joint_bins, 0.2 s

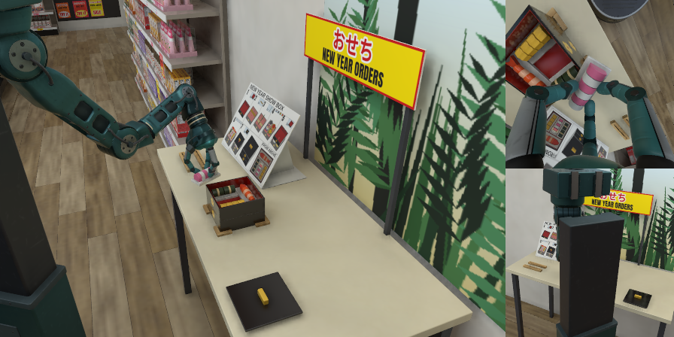R joints 21 31 77 -42 -109 -94, 476 -231 151, 0 0 -100, 51 86 0, 30, tips 0 -28 152, 18 10 150, -18 11 150. Torso joints 830. Base. Camera -608 -672 810, 84 22 -49, 24 -97 -2

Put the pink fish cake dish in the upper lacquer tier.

136 133 120 129 128 134 27 128 128 128 128 128 128 128 128 128 128 128 128 128
